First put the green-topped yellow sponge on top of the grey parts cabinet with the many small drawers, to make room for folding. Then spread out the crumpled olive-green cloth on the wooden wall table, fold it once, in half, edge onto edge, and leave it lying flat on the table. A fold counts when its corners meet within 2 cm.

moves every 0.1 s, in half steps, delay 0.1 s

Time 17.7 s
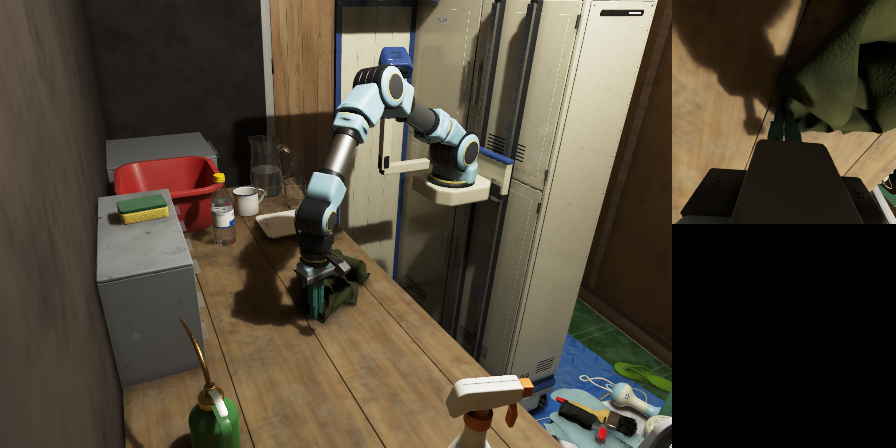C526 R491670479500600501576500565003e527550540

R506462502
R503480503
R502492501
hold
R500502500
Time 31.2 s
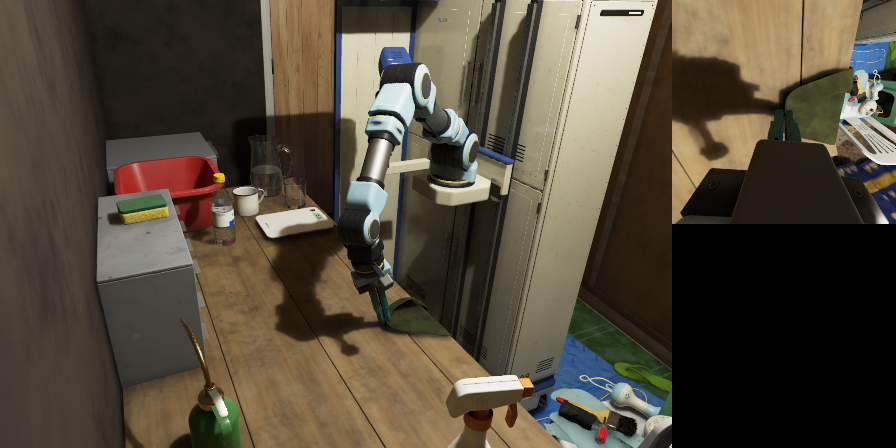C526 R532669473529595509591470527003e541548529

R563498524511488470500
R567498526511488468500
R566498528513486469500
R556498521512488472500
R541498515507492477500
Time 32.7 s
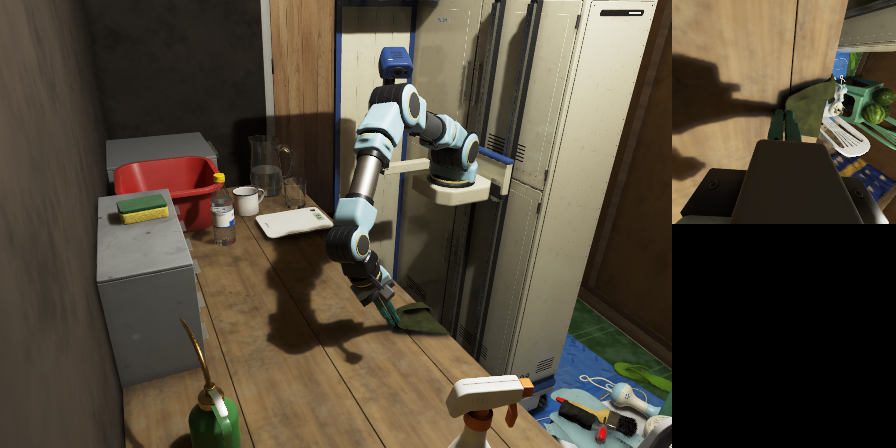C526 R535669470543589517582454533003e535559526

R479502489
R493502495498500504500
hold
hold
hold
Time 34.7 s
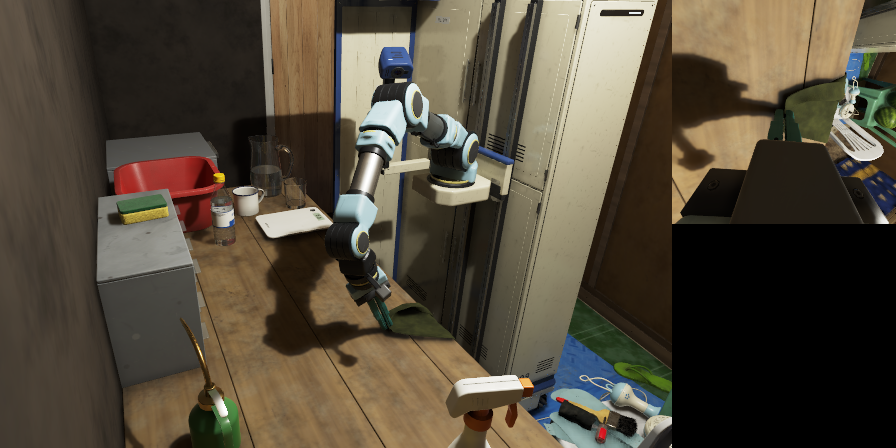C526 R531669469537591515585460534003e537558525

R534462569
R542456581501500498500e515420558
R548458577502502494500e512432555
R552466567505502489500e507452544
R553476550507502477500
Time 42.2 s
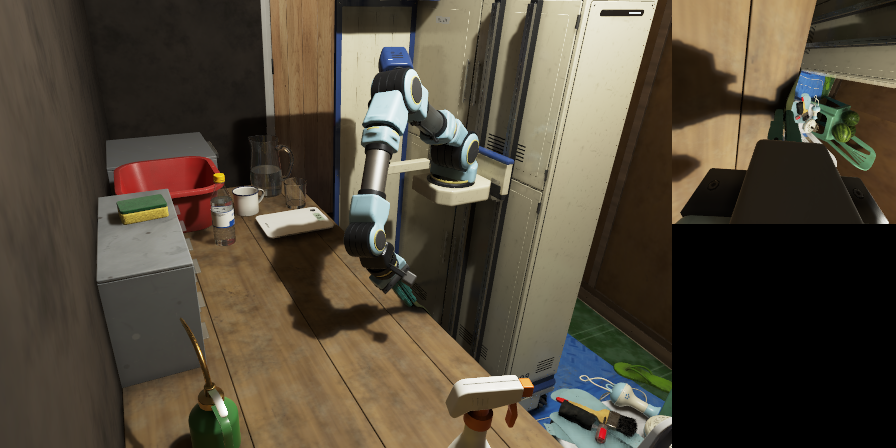C526 R548667489549581531569442544003e536552530

R469506491500502500500
R459506489499504502500
R458506487497504503500
R457504484495506507500
R453504483493508512500
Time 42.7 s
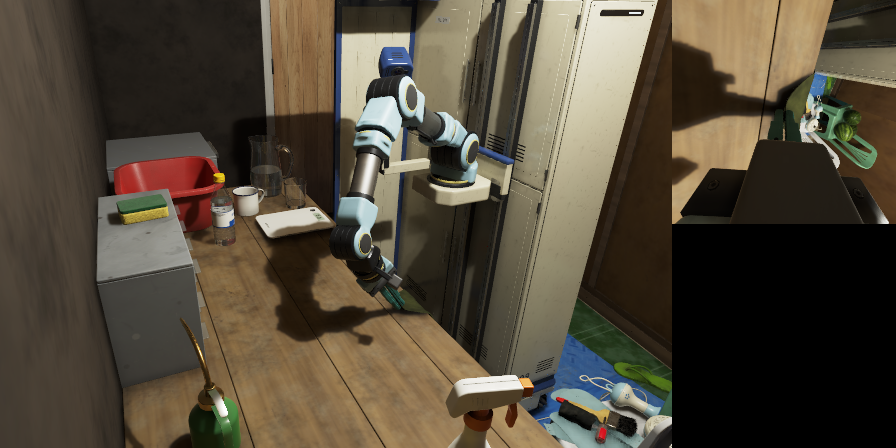C526 R539669487549582530570443543003e534555529

R449504481491510516500
R445504481490510520500
R451504482490510518500
R462502486492508514500
R479502493
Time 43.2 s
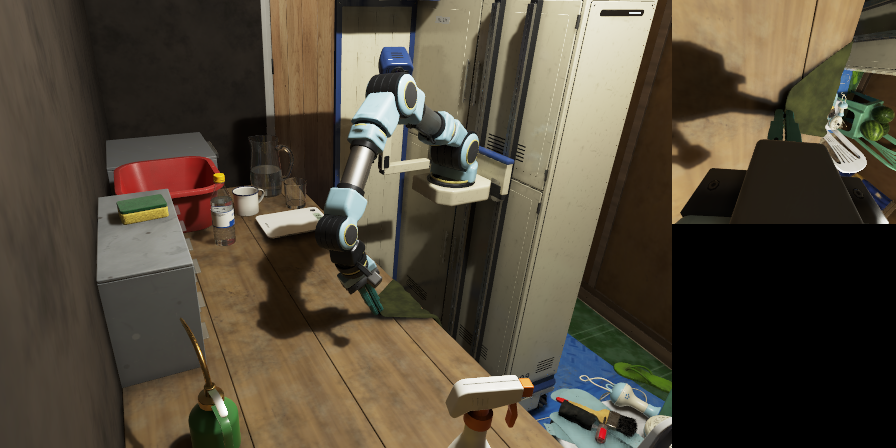C526 R526669482538590519581457540003e534554531

hold
hold
hold
hold
hold
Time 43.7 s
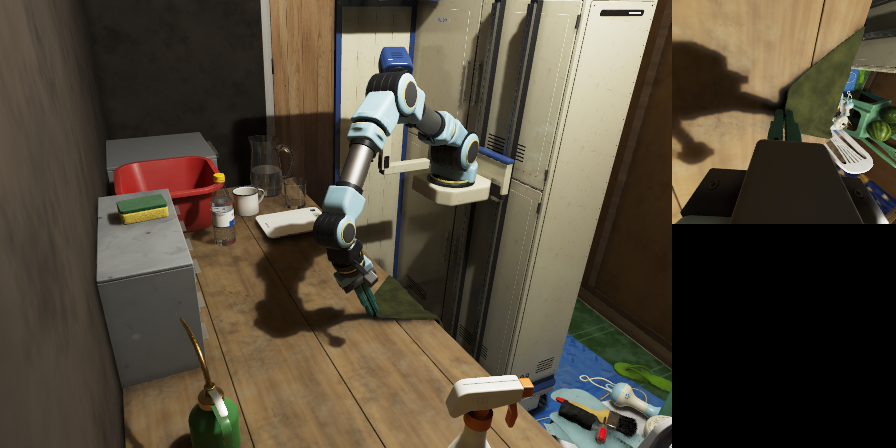C526 R524669481537591518582459540003e534553531

hold
hold
hold
hold
hold
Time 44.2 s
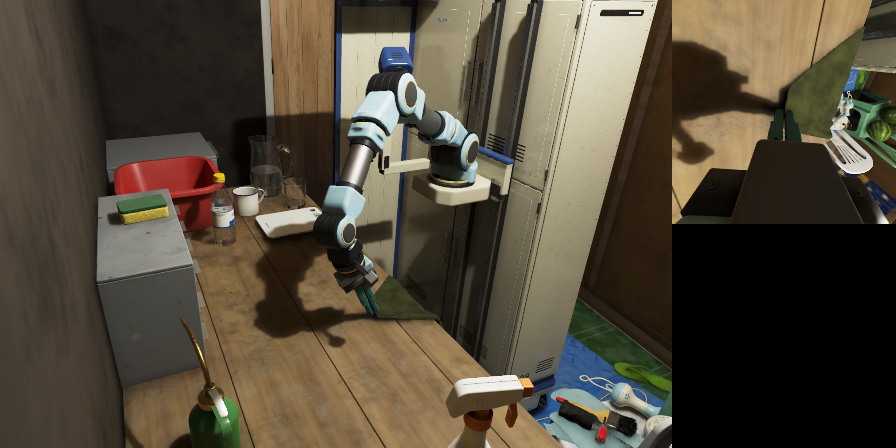C526 R525669481537591518582459540003e534553531

hold
hold
hold
hold
hold
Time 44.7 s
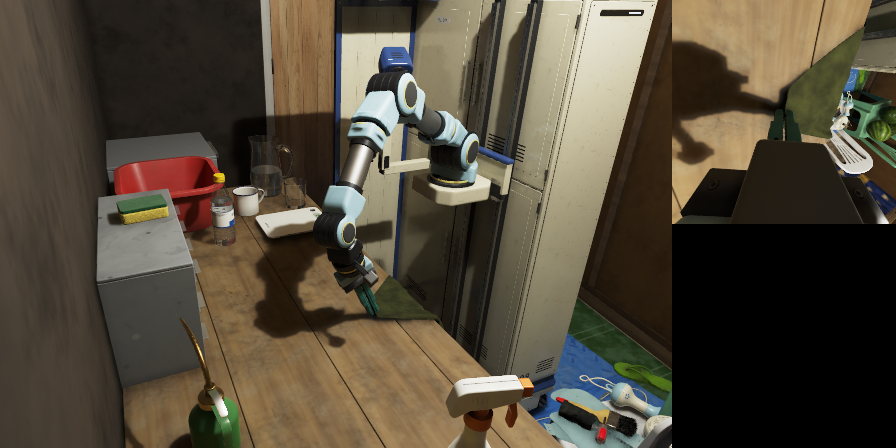C526 R525669481537591518582459540003e534553531

hold
R524500510498496504500e508482508
R549498518498490506500
R562496522495486507500
R568496524495486507500
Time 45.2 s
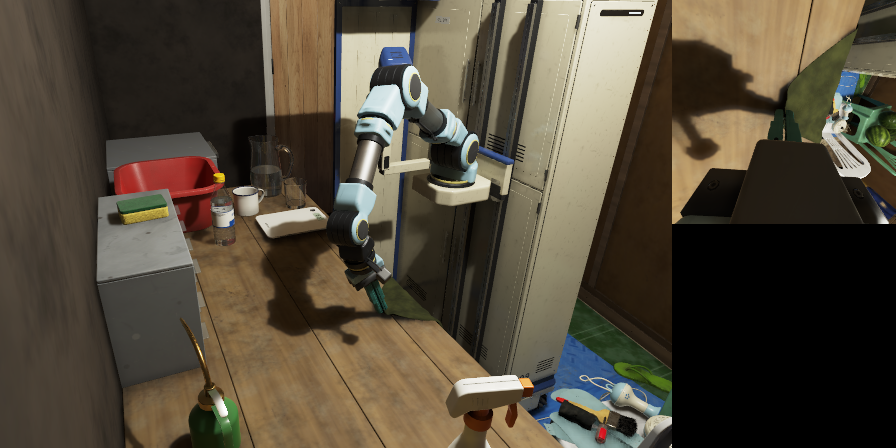C526 R531669484534592518581462544003e536550532

R567496526497486507500
R565496525497486507500
R558498522496488505500
R545498517497490503500
R525500508499494502500
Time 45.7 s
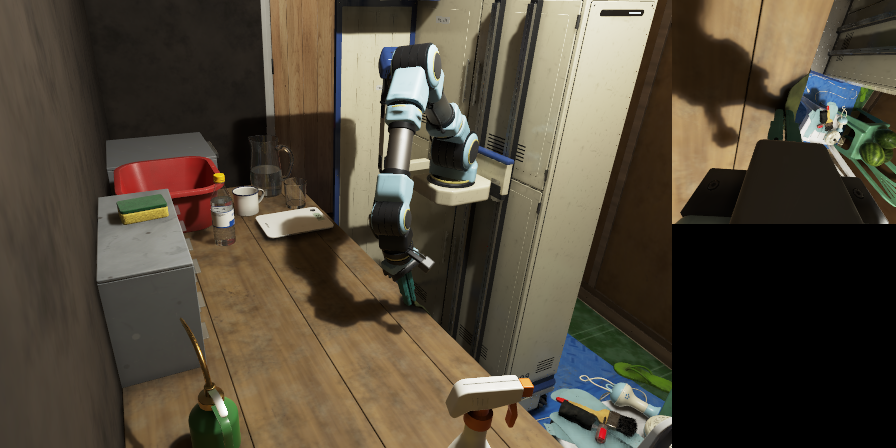C526 R548667490526595518577469555003e547538534

hold
hold
hold
hold
hold
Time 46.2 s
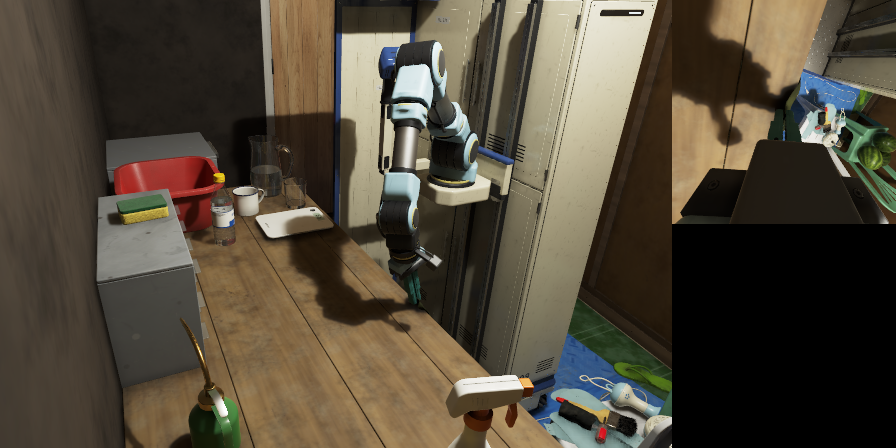C526 R550667490525595518576469557003e549537534

hold
hold
hold
hold
hold
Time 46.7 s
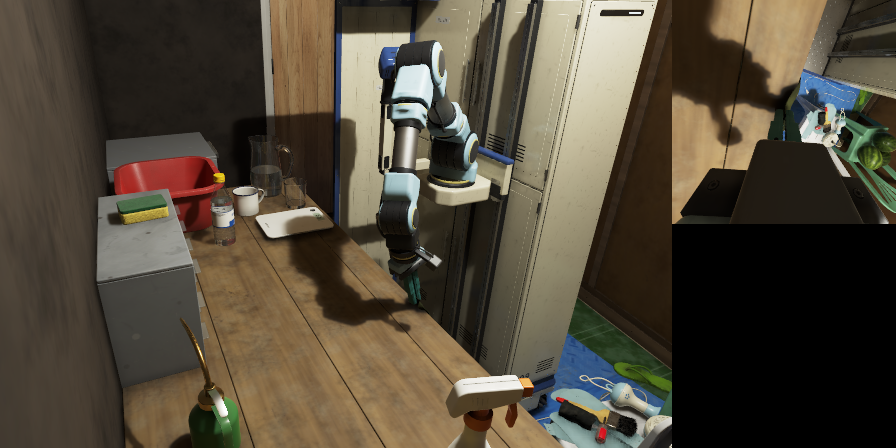C526 R550667490525595518576469557003e549537534

hold
hold
hold
hold
hold
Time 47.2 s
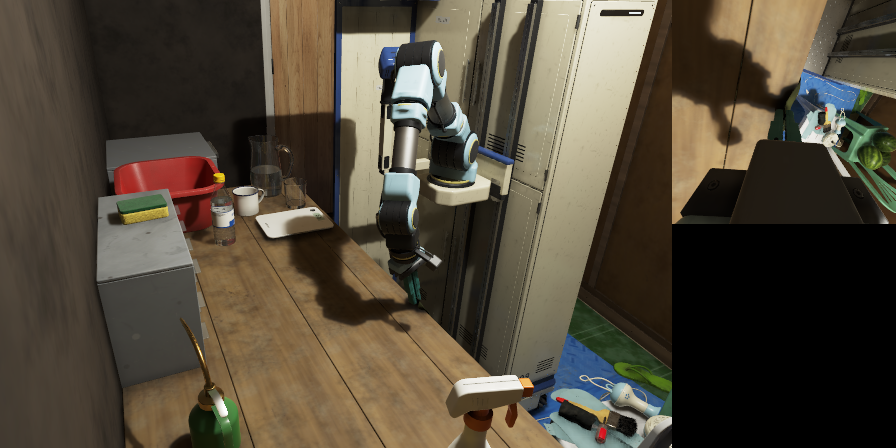C526 R550667490525595518576469557003e549537534

hold
R500502504492500499500
R498502506483500495500e475486533
R495502507474498494500
R496504509471498492500
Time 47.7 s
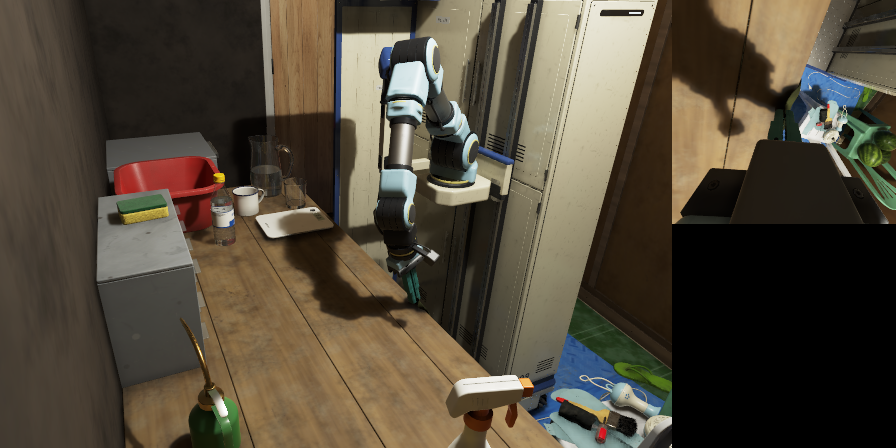C526 R550667491527596510576472559003e547536537

R498502510469498491500
R495502511469500491500
R496502509471500492500
R496502509473498491500
R497502507479498493500
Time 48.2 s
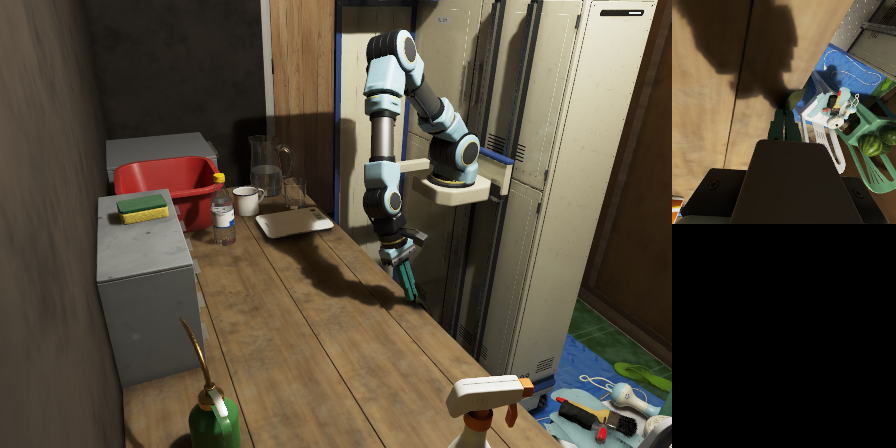C526 R549667494534593484573485566003e535533552

R498500506484500496500
hold
hold
hold
hold
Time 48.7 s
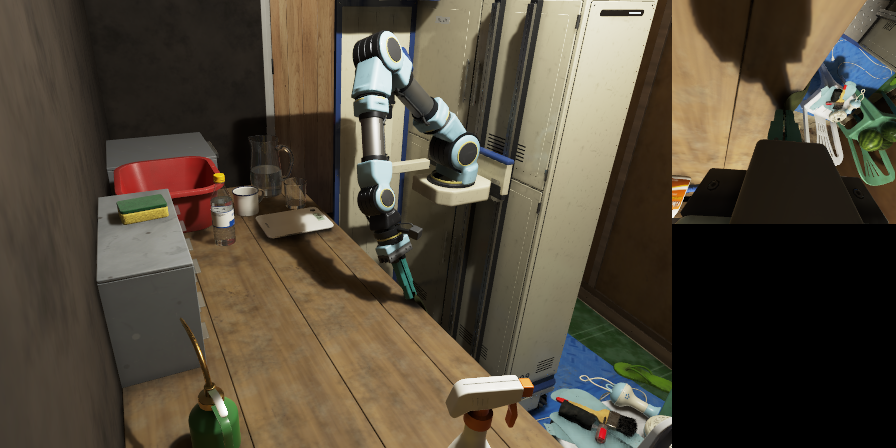C526 R549667494536590476573489568003e527535560

hold
hold
hold
hold
hold
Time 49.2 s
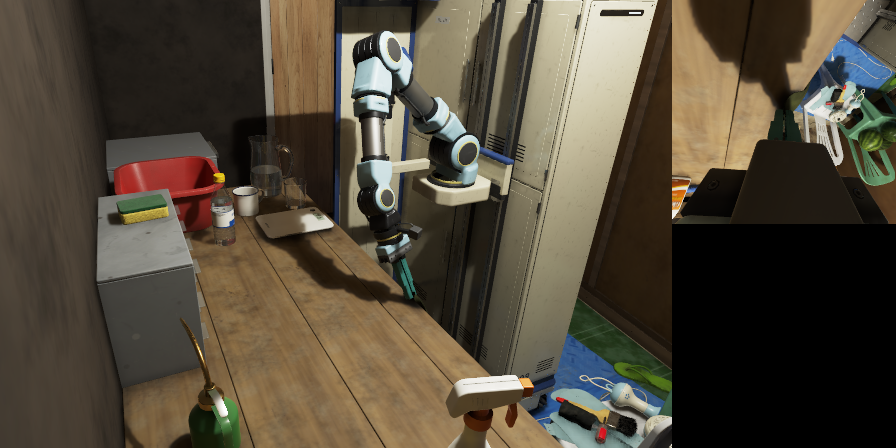C526 R549667494536590476573489568003e527535560

hold
hold
hold
hold
hold
